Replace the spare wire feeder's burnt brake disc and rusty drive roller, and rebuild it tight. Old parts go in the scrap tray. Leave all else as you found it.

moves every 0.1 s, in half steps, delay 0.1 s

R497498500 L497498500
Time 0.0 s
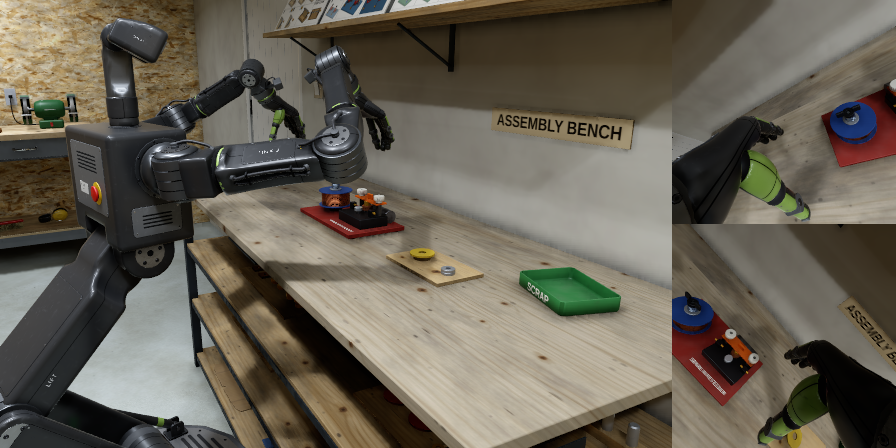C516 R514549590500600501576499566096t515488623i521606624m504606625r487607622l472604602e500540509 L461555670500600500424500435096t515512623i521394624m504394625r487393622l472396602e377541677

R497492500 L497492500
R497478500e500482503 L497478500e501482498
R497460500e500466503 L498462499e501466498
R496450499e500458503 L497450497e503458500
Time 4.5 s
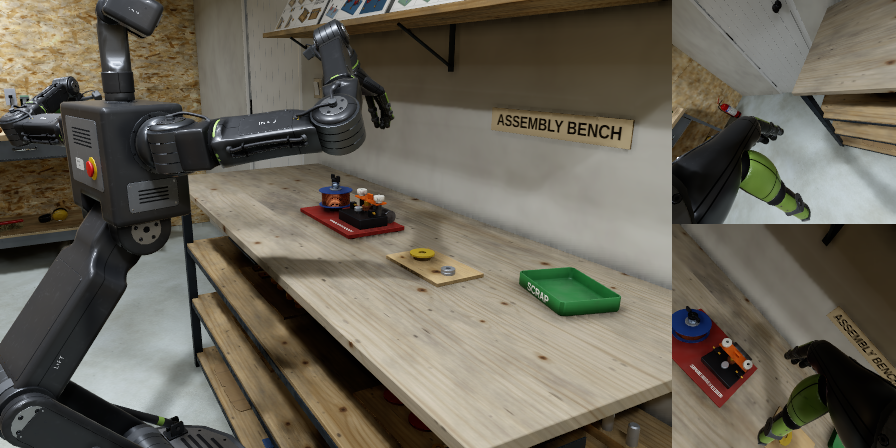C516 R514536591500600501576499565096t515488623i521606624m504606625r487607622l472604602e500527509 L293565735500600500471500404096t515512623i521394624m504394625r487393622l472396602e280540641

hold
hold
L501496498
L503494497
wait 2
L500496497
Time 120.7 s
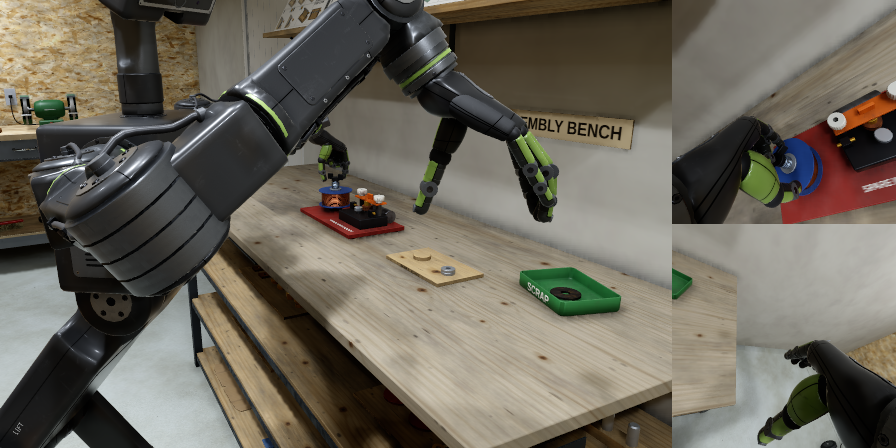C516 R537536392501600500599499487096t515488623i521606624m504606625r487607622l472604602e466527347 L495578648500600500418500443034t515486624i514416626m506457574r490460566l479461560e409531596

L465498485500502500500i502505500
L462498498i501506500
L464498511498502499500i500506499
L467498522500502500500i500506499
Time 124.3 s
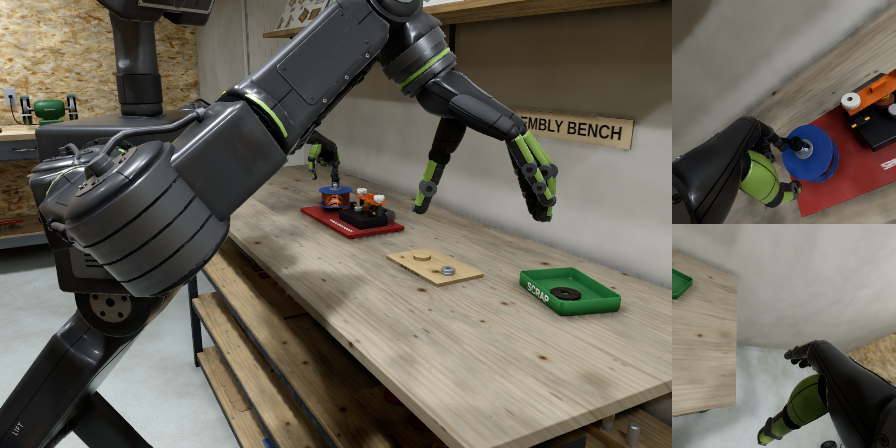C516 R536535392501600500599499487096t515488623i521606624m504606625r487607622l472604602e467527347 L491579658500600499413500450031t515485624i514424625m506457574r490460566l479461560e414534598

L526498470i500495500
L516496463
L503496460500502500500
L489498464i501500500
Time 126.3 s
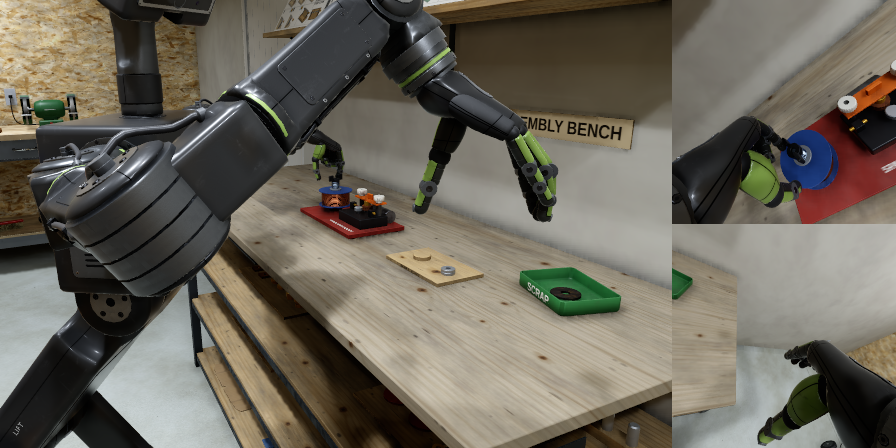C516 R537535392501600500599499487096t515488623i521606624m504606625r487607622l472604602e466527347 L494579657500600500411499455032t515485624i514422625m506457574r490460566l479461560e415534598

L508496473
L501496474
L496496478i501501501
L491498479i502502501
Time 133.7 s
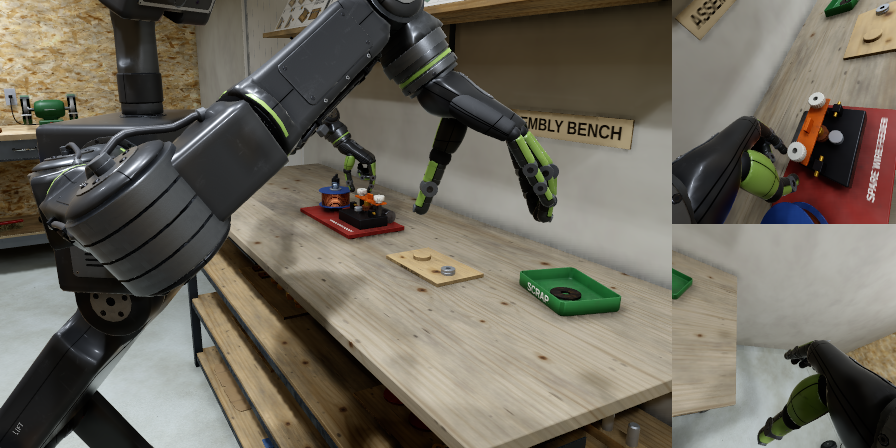C516 R537535392501600500599499487096t515488623i521606624m504606625r487607622l472604602e466527347 L519585639500600500403500524018t515477624i515431625m506457575r490460566l478461560e438537601

L499494459i500499500
L485494450
L485496447t507497500
L464496471t509493500e454504497
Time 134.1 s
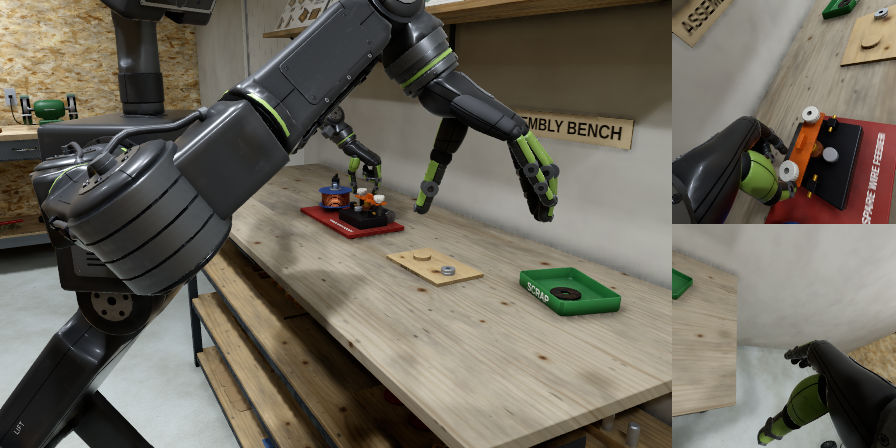C516 R536535392501600500599499488096t515488623i521606624m504606625r487607622l472604602e466527347 L518585630500600500403500523023t513481625i515430625m506457575r490460566l478461560e430537601

L441496507t504493500e451508495
L461498530t500498500
L498498538t498500500
L510500549
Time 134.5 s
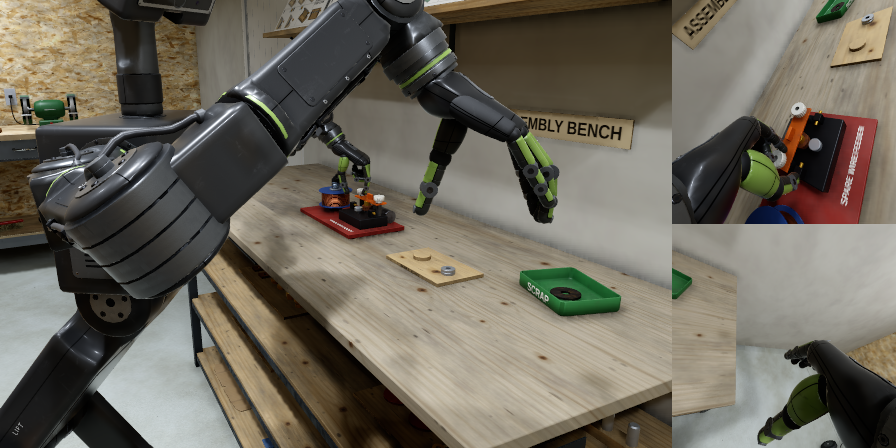C516 R536535391501600500599499487096t515488623i521606624m504606625r487607622l472604602e466527347 L512584633500600500403500525020t516476624i516425626m506457575r490460566l478461560e428538600

L508500555t499501500i499505499
L531500525i499509499
L557496489500500500500i500507499
L536496465i500501500
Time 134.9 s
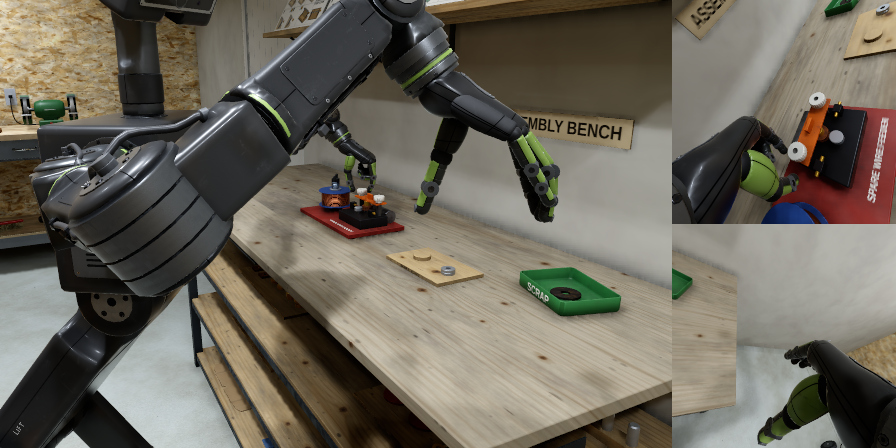C516 R537535392501600500599499488096t515488623i521606624m504606625r487607622l472604602e467527347 L519585639500600499403500524018t515476624i515431625m506457575r490460566l478461560e438538601

L498494456i500499500
L485494450
L487496448t507497500
L464496474t509493499
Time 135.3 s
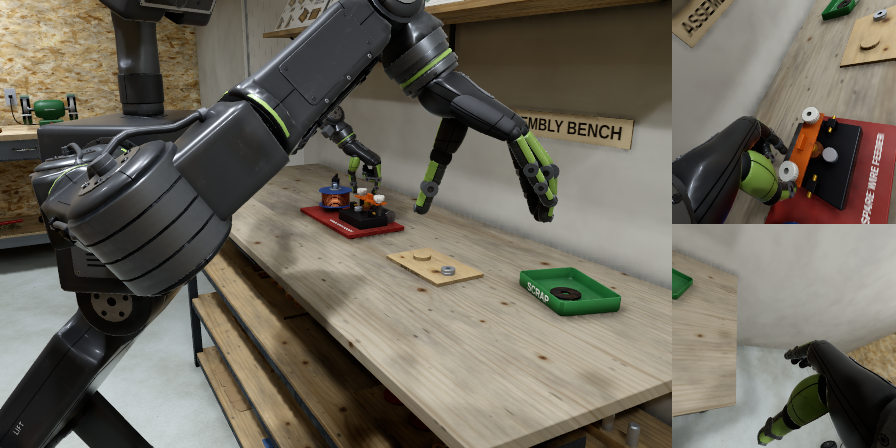C516 R537535392501600500599499488096t515488623i521606624m504606625r487607622l472604602e466527347 L518585631500600500403500524025t510483625i515430625m506457575r490460566l478461560e433537601

L440498508t505494499
L461498530t500499500
L500498537
L513498549
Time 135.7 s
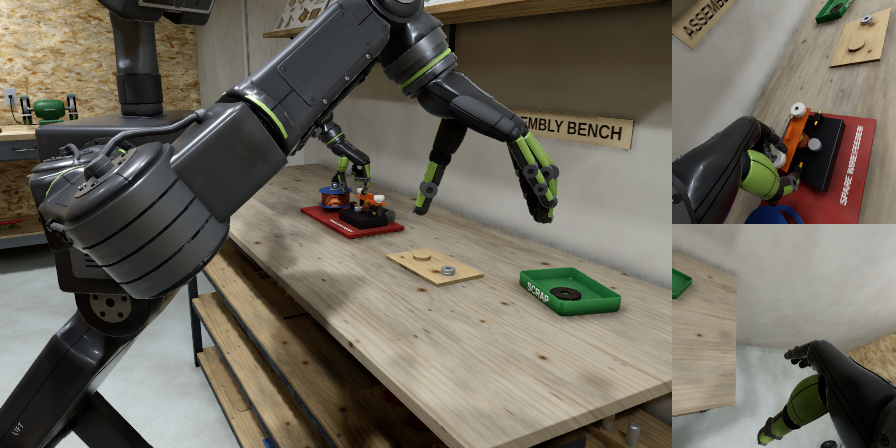C516 R536536391501600500599499487096t515488623i521606624m504606625r487607622l472604602e466527347 L512585633500600499403500525020t516476624i517426626m506457575r490460566l478461560e428537600

L511500555
L532500528i499509499
L556498490i500507499
L536494465i500501500
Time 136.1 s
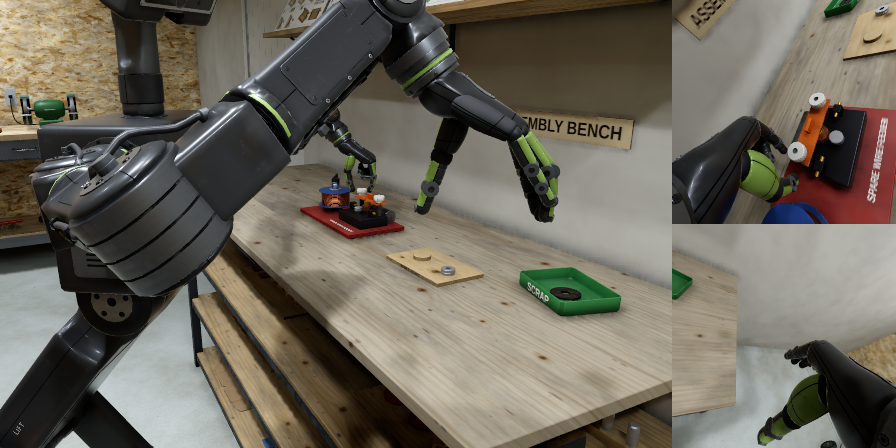C516 R537535392501600500599499488096t515488623i521606624m504606625r487607622l472604602e467527347 L519585639500600499403500524018t515477624i515431625m506457575r490460566l478461560e438537601

L498494456
L485494450
L487494448t507497500
L466496473t508493500e454504497
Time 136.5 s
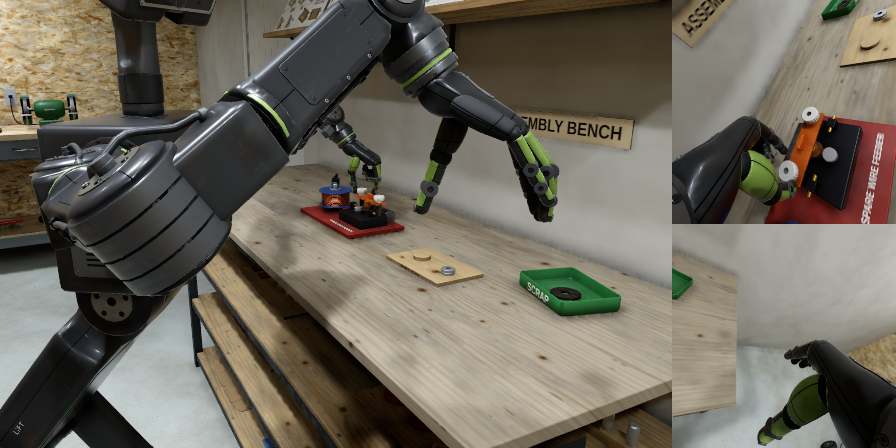C516 R537535392501600500599499488096t515488623i521606624m504606625r487607622l472604602e466527347 L518585631500600500403500524025t511483625i515430625m506457575r490460566l478461560e433537601

L441498507e451506495
L461500530t500499500
L498498538
L510498549
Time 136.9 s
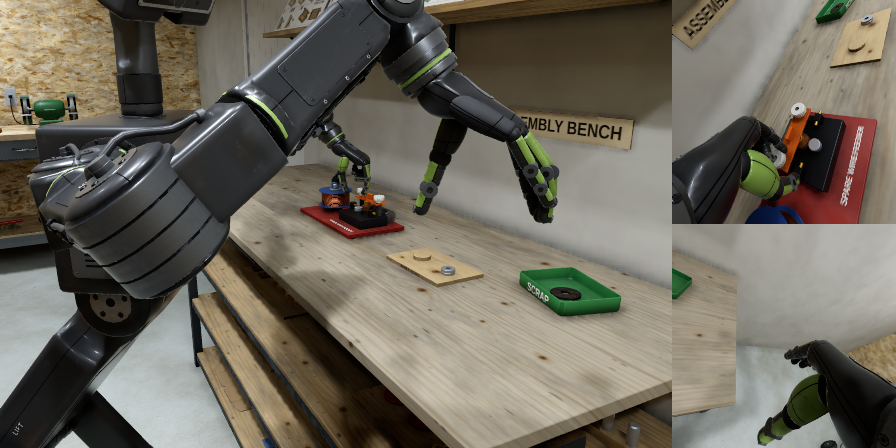C516 R536535391501600500599499487096t515488623i521606624m504606625r487607622l472604602e466527347 L512584633500600499403500525020t516476624i516426626m506457575r490460566l478461560e428538600

L510498556
L532500528i499509499
L557498489i500507499
L536496465i500501500
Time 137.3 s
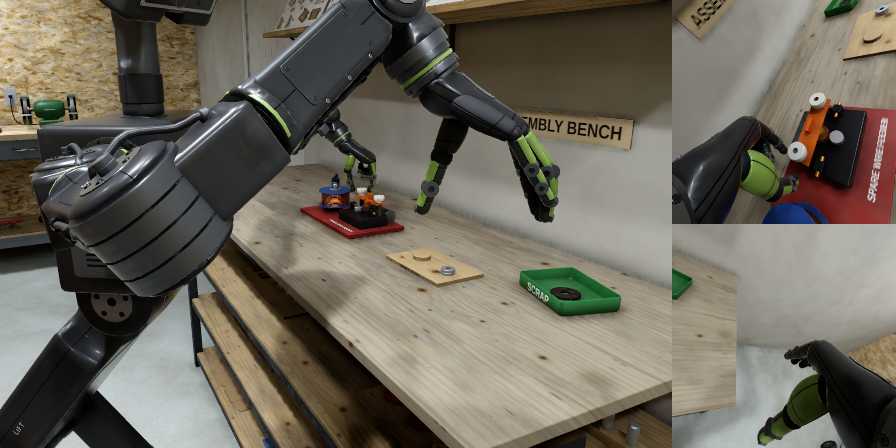C516 R537535392501600500599499488096t515488623i521606624m504606625r487607622l472604602e467527347 L519585639500600499403500524018t516476624i515431625m506457575r490460566l478461560e438538601

L497494460
L484494473
Lt506497500
L499496492t507496500
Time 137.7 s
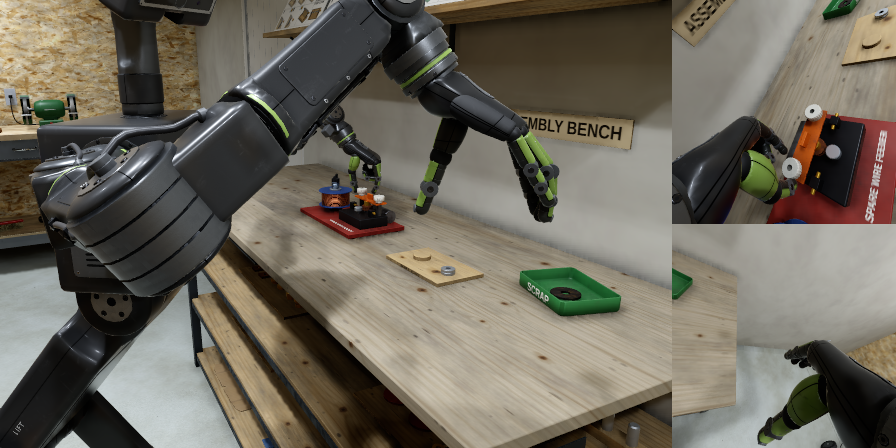C516 R536535392501600500599499487096t515488623i521606624m504606625r487607622l472604602e466527347 L518585634500600500403500524022t511480625i515430625m506457575r490460566l478461560e434537601

Lt506495500
Lt506494499
L502496483t506492499
L503496463t506491499
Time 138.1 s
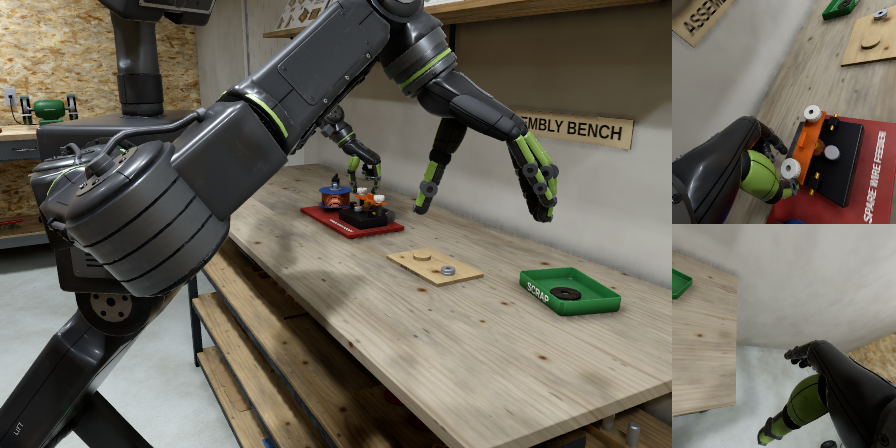C516 R537535392501600500599499487096t515488623i521606624m504606625r487607622l472604602e466527347 L518585633500600500403500524024t514482625i515430625m506457575r490460566l478461560e433537601

L483496464t505490499
L448496492t502490498
L443498522t498500500
L480500533t497504501
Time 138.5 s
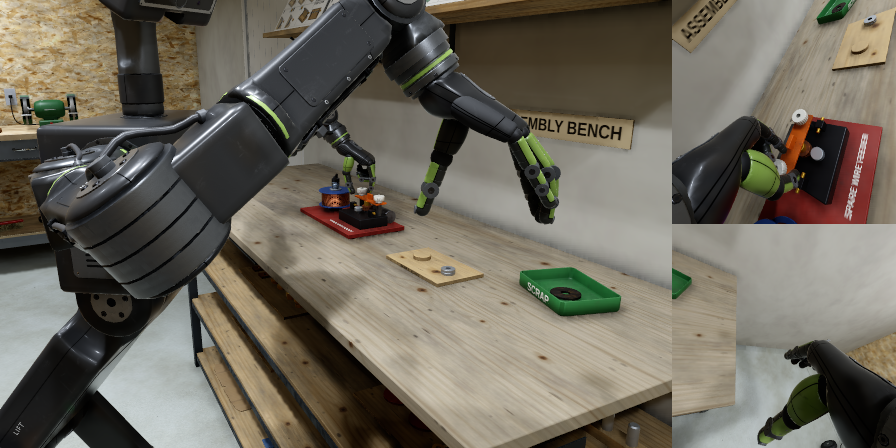C516 R537536391501600500599499487096t515488623i521606624m504606625r487607622l472604602e466527347 L511584631500600500403500524014t519472623i515429625m506457575r490460566l478461560e425537600

L510498540t496504501
L508498555
L517500544t499501500i499507499
L549500508i500509499
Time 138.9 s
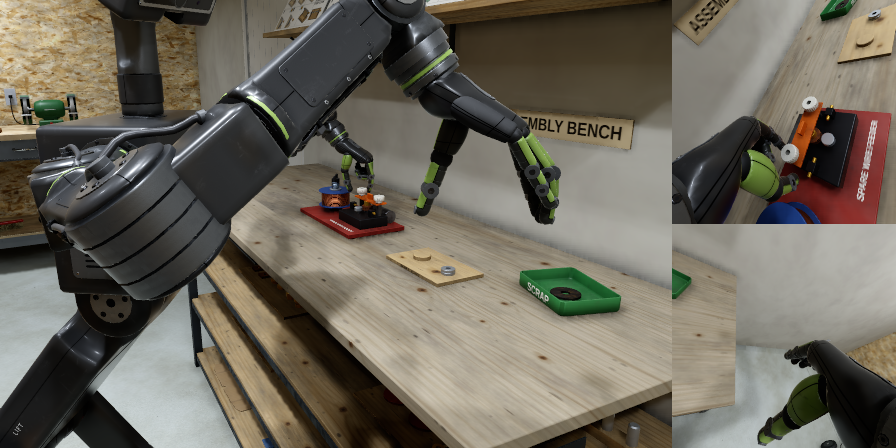C516 R537536392501600500599499487096t515488623i521606624m504606625r487607622l472604602e467527347 L514585640500600500403500524019t515476624i515428626m506457575r490460566l478461560e434537601

L551496475i500503500
L514496459
L487494454i500499500
L488494447t505498500
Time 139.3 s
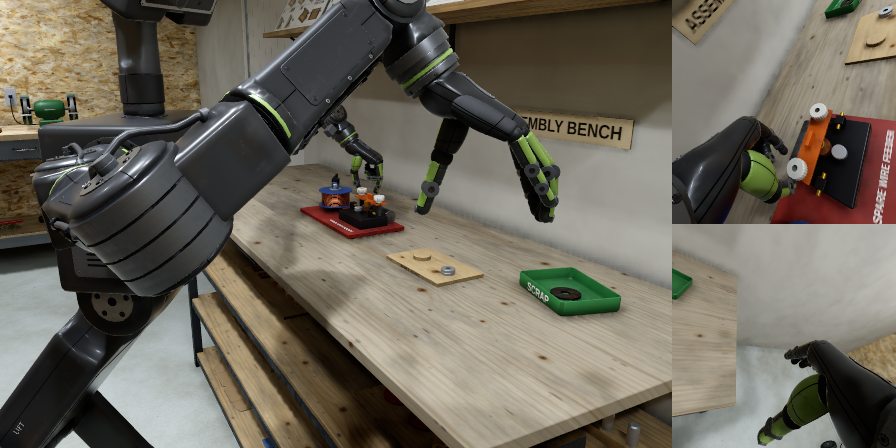C516 R537536392501600500599499488096t515488623i521606624m504606625r487607622l472604602e466527347 L519585634499600500403499524023t509481624i515430626m506457575r490460566l478461560e434537601

L477494459t508495500e460504500
L448496492t507492499e447508497
L446500522t502497500
L482500532t499500500
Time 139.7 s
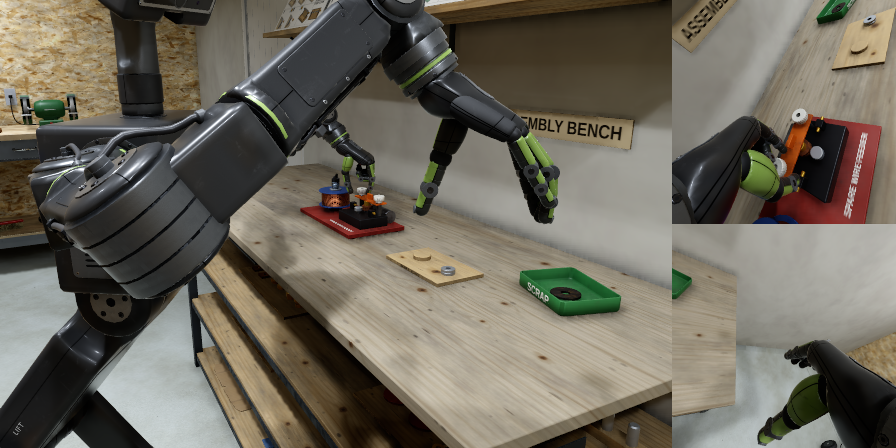C516 R537536391501600500599499487096t515488623i521606624m504606625r487607622l472604602e466527347 L511584631500600500403500524018t517476624i515429626m506457575r490460566l478461560e425538600

L510498540
L508498555
L519500543i499507499
L547500507i500509499
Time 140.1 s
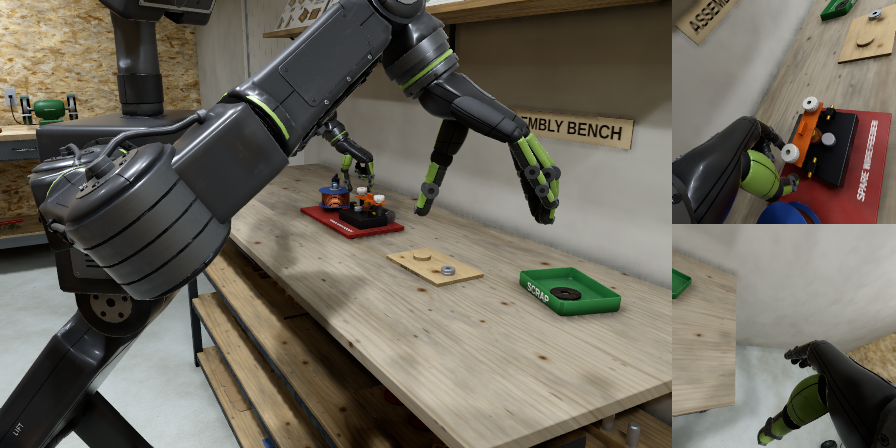C516 R537536392501600500599499487096t515488623i521606624m504606625r487607622l472604602e467527347 L514584640500600500403500524019t516477624i515428626m506457575r490460566l478461560e434538601

L551496475i500503500
L514494462i499500500
L487494454i500499500
L488496447
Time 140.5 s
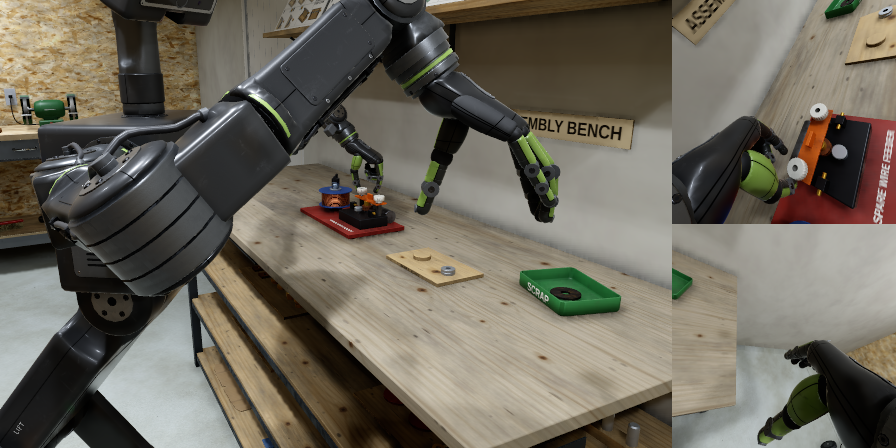C516 R537536392501600500599499488096t515488623i521606624m504606625r487607622l472604602e466527347 L519585634499600500403499524023t509482624i515430625m506457575r490460566l478461560e434538601

L477496459t507494500
L447496491t506491499
L446498522t502497500
L482498532t499500500
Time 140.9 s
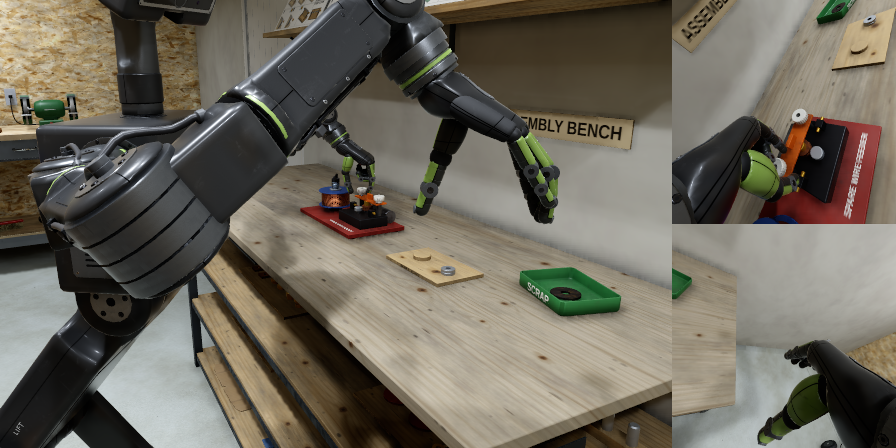C516 R537536391501600500599499487096t515488623i521606624m504606625r487607622l472604602e466527347 L511584631500600500403500524018t516475624i515429625m506457575r490460566l478461560e425537600

L510498540
L508498555t499501500
L519500543i499507499
L549498508i499509499
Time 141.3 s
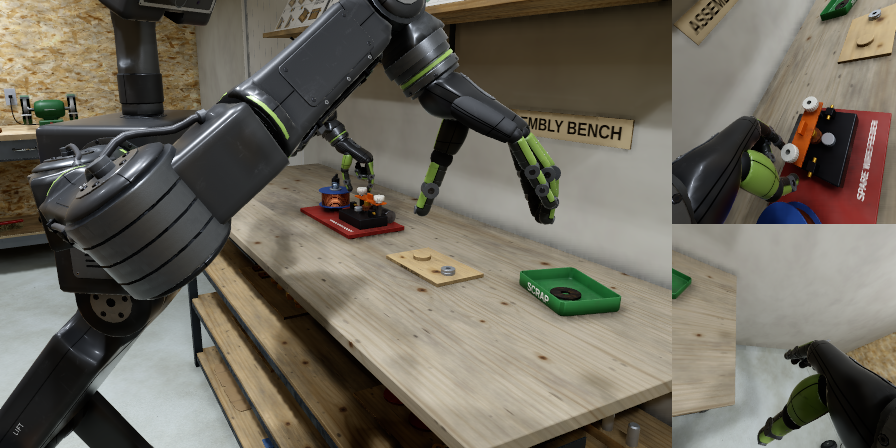C516 R537536392501600500599499487096t515488623i521606624m504606625r487607622l472604602e467527347 L514584640500600500403500524019t515477624i515428626m506457575r490460566l478461560e434538601

L551496475i500503500
L514494459i499500500
L487494454i500499500
L486496446t505498500
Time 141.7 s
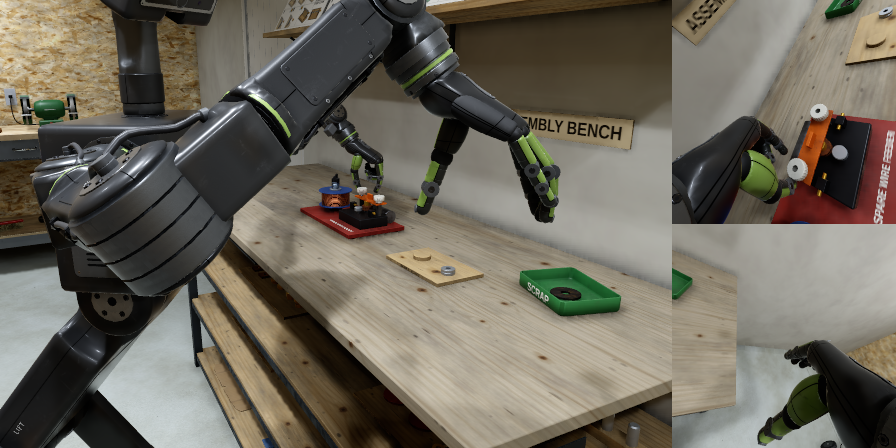C516 R537536392501600500599499488096t515488623i521606624m504606625r487607622l472604602e466527347 L519584634500600500403499524024t509482624i515430625m506457575r490460566l478461560e434537601

L477496459t508494500e459504499
L448496492t507491499e447506497
L446498522t502497500e466506497
L481500534t499500500
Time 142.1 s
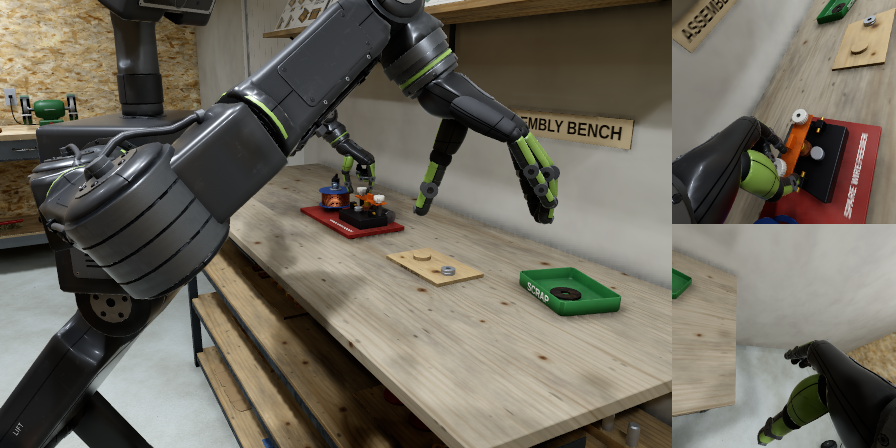C516 R537536391501600500599499487096t515488623i521606624m504606625r487607622l472604602e466527347 L511584631500600500403500524018t517476624i515429625m506457575r490460566l478461560e425538600

L507500541
L508498555
L519500543i499508499
L549500508i500510499
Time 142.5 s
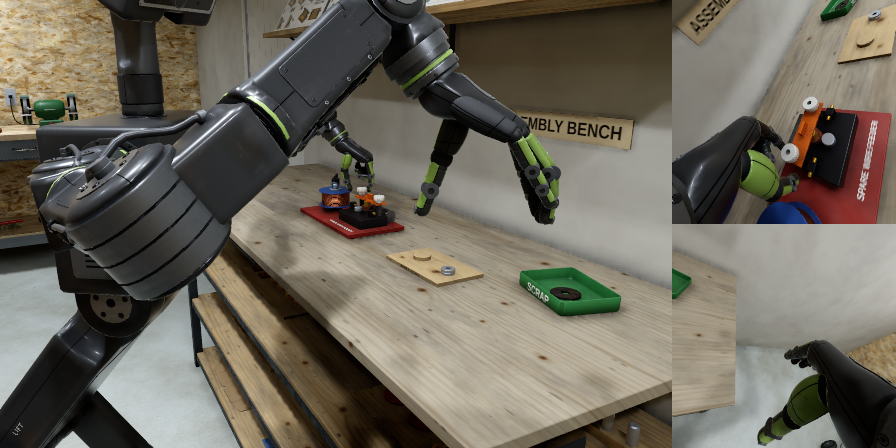C516 R537536392501600500599499487096t515488623i521606624m504606625r487607622l472604602e467527347 L514584640500600499403500524019t515476624i515428625m506457575r490460566l478461560e434538601

L544496477i500503500
L496494465i500499500
L466494473
L475496483
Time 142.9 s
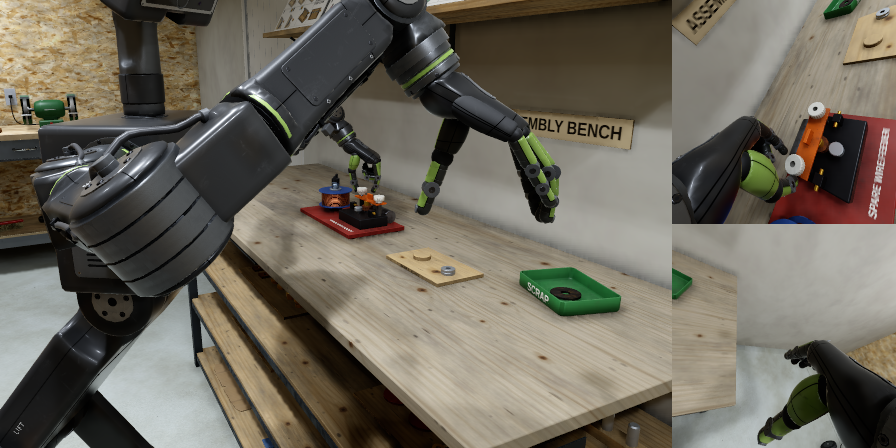C516 R537536392501600500599500488096t515488623i521606624m504606625r487607622l472604602e466527347 L516584635500600500403500524019t515477624i515430625m506457575r490460566l478461560e432538601

hold
hold
hold
hold
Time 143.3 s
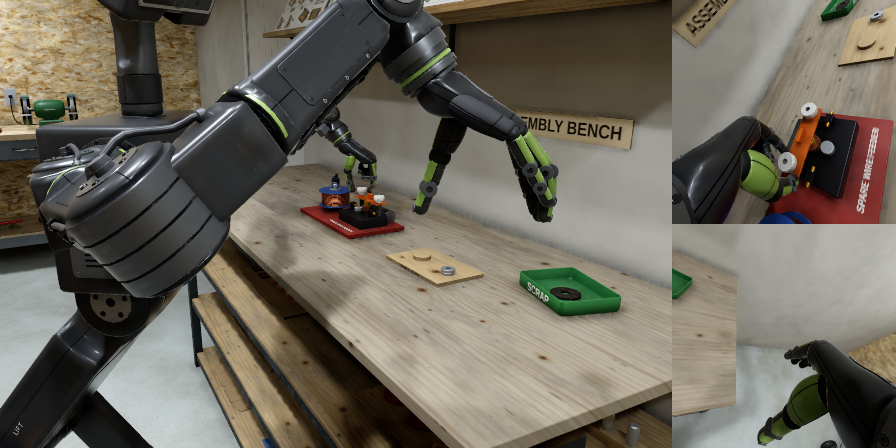C516 R537536392501600500599499487096t515488623i521606624m504606625r487607622l472604602e467527347 L516584634500600500403500524019t515477624i515430625m506457575r490460566l478461560e431538601

hold
hold
L498496499
hold
hold
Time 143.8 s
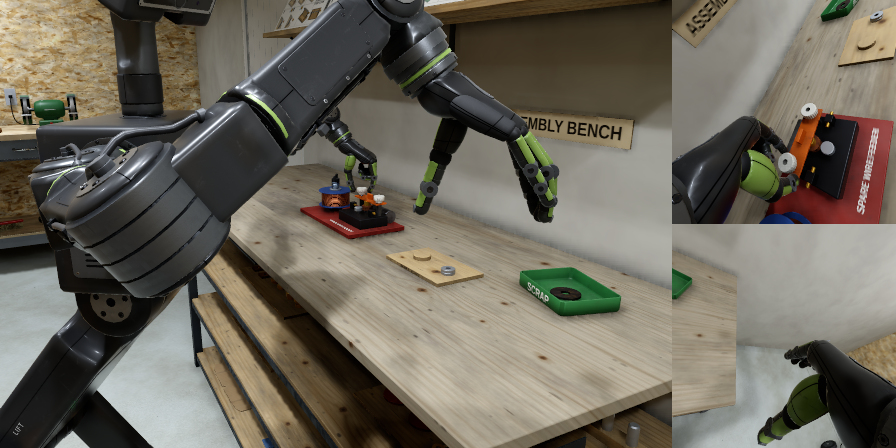C516 R537536392501600500599499487096t515488623i521606624m504606625r487607622l472604602e466527347 L516584634500600500403500524019t515477624i515430625m506457575r490460566l478461560e431538601

hold
L487496499
L476496506
L479498524
L493498539i500504500
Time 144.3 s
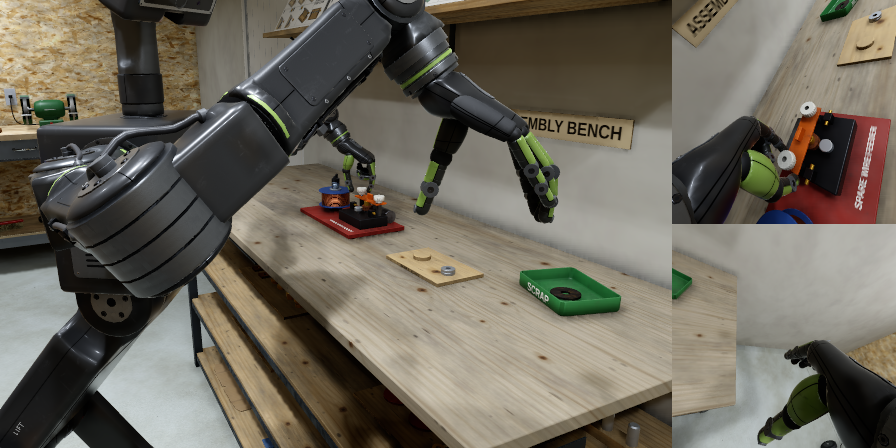C516 R537536391501600500599499487096t515488623i521606624m504606625r487607622l472604602e466527347 L514584635500600500403500524021t515477624i515424626m506457575r490460566l478461560e431538601

L530498521i500508499
L559498487i500507499
L537498466i500502500
L497496458i500499500
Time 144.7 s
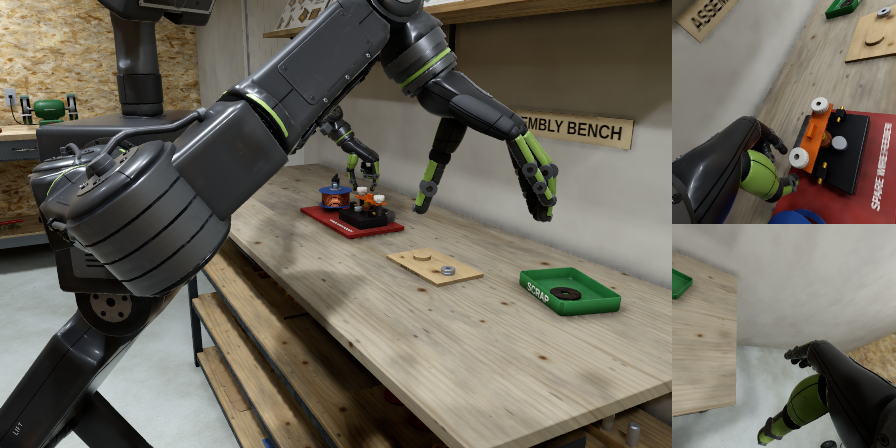C516 R537535392501600500599499487096t515488623i521606624m504606625r487607622l472604602e466527347 L521584637500600500403500524019t514478624i515431625m506457575r490460566l478461560e438538601

L485494450
L485496447t508496500
L464496471t509492500
L441498507e453506496
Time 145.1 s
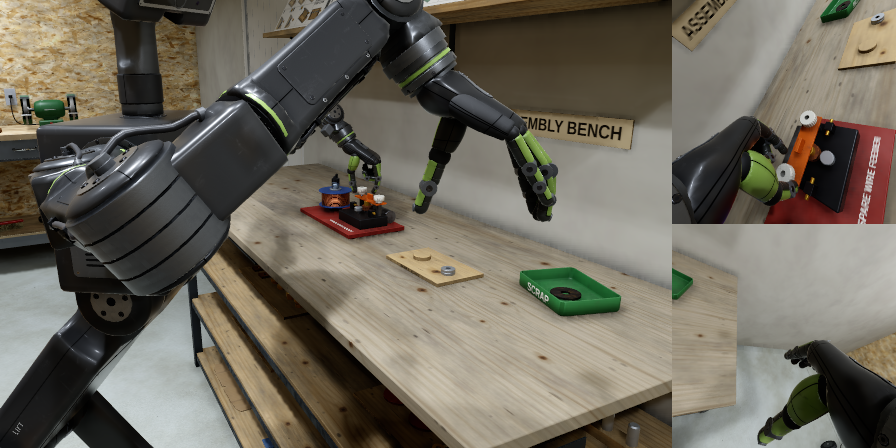C516 R536535392501600500599499487096t515488623i521606624m504606625r487607622l472604602e466527347 L517584629500600500403500524021t515479624i515430625m506457575r490460566l478461560e428537601

L462498531t500499500e484508500
L498500538t498501500
L512498547
L508500552i499504500
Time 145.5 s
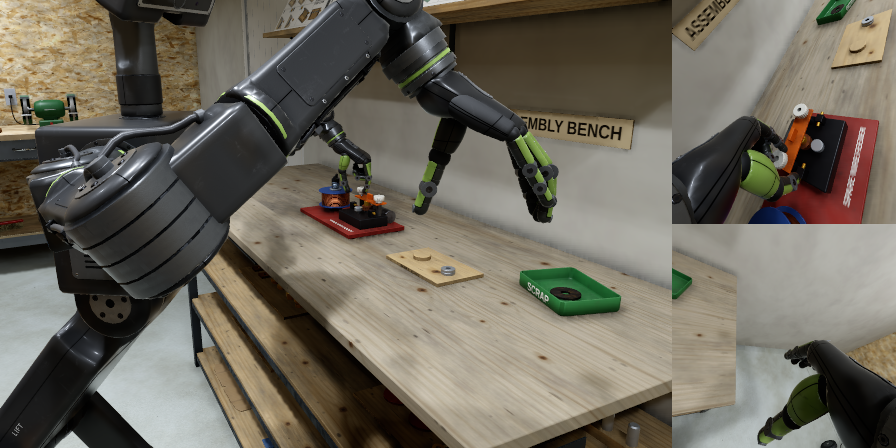C516 R536535391501600500599499487096t515488623i521606624m504606625r487607622l472604602e466527347 L513584634500600500403500525021t516476624i516424626m506457575r490460566l478461560e430538601

L531500525i499509499
L555496489i500507499
L523494470i500501500
L475496468
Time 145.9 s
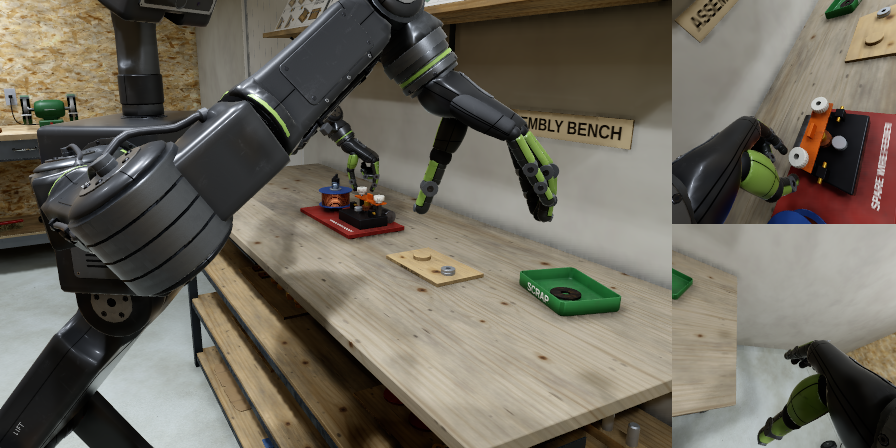C516 R537535392501600500599499487096t515488623i521606624m504606625r487607622l472604602e466527347 L520584638500600500403500524018t514477624i515431625m506457575r490460566l478461560e437538601

L467496477t502499500
hold
hold
hold
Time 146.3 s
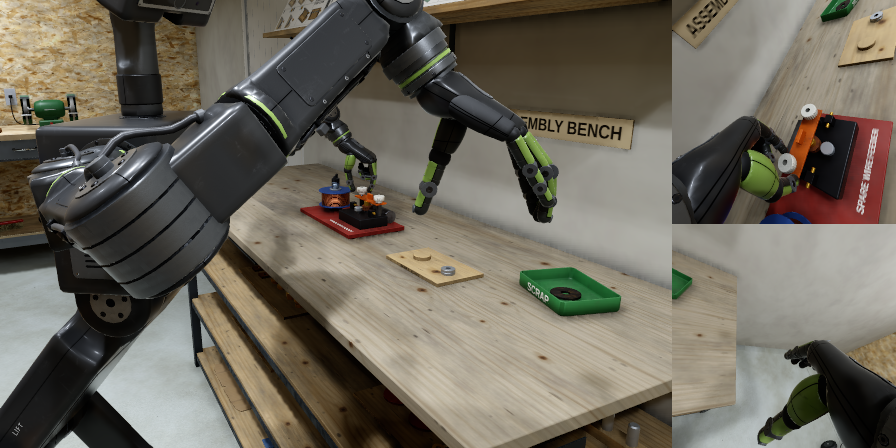C516 R536535391501600500599499487096t515488623i521606624m504606625r487607622l472604602e466527347 L515584634500600500403500524019t515477624i515430626m506457575r490460566l478461560e431538601

hold
hold
L497496497500526500500
L496498499500554500500
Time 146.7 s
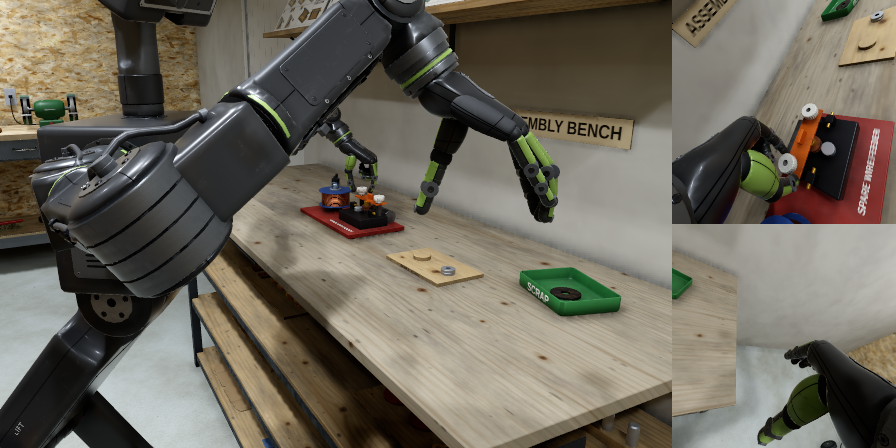C516 R537536392501600500599499487096t515488623i521606624m504606625r487607622l472604602e467527347 L516584634500600500403500526019t515477624i515430626m506457575r490460566l478461560e433538601

L500498500500564500500
L500498500500562500500
L500496500500558500500
L498496499500554500500
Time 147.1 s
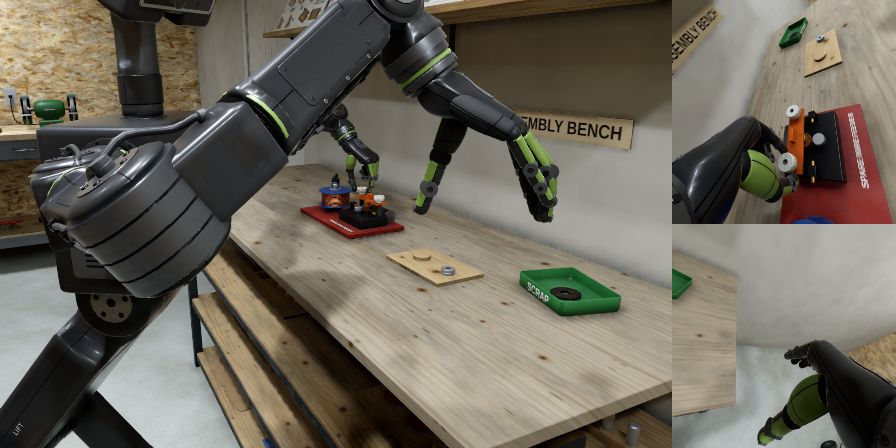C516 R537536392501600500599499487096t515488623i521606624m504606625r487607622l472604602e467527347 L516584634500600500421500562019t515477624i515430626m506457575r490460566l478461560e446538600

L498496496500540500500
hold
L497498497502504501500
hold
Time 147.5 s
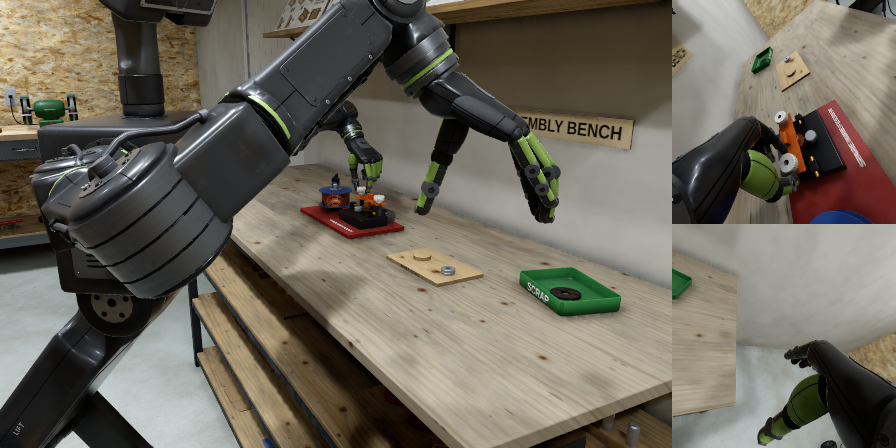C516 R537536391501600500599500487096t515488623i521606624m504606625r487607622l472604602e466527347 L516584634500600499442501581019t515477624i515430626m506457575r490460566l478461560e462538597

hold
hold
Lt500495500i500505500
hold
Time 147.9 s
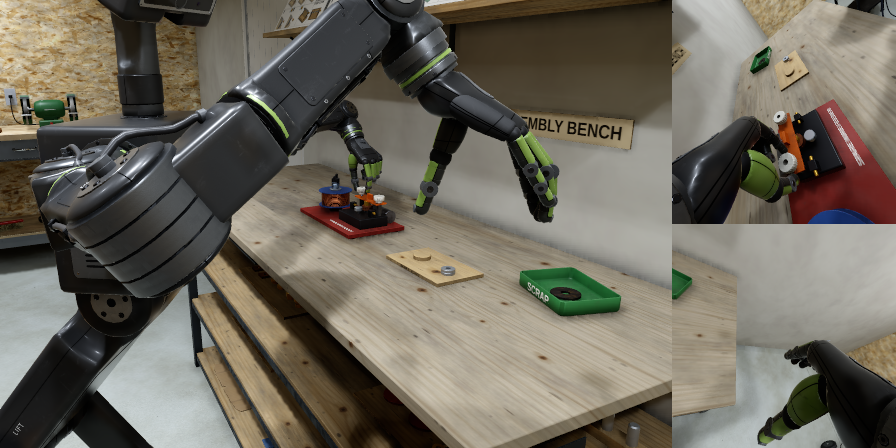C516 R537536392501600500599499487096t515488623i521606624m504606625r487607622l472604602e466527347 L516584634500600500442500582018t515477624i515430626m506457575r490460566l478461560e462538597

L497496497t500495500i500506500
Lt500499500i500502500
Lt501495498i501506498m500500499r500500499l500500499
Lt501489497i502512496m500500497r500500497l501500497
Lt501485496i502515495
